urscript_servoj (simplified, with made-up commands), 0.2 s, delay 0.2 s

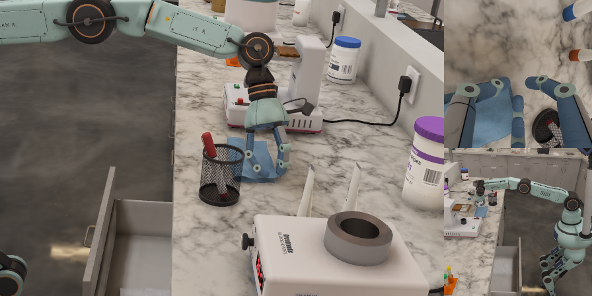R joints 9 62 30 -27 62 125, 729 -227 933, 22 -47 -86, -59 -76 26, 26, tips 0 -21 146, 18 10 146, -18 11 147. Torso joints 253. Camera 492 -1365 1488, 10 91 -41, 99 -6 10
servoj([0.1584, 1.0899, 0.5316, -0.4736, 1.0888, 2.1800])
rq_move(208)
set_thumb([0.000, -0.021, 0.146])
set_index([0.018, 0.010, 0.146])
set_middle([-0.018, 0.011, 0.147])
set_torso([0.253])

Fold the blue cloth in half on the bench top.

servoj([0.1579, 1.1085, 0.5387, -0.4800, 1.0681, 2.1961])
rq_move(207)
set_thumb([0.000, -0.022, 0.146])
set_index([0.018, 0.011, 0.147])
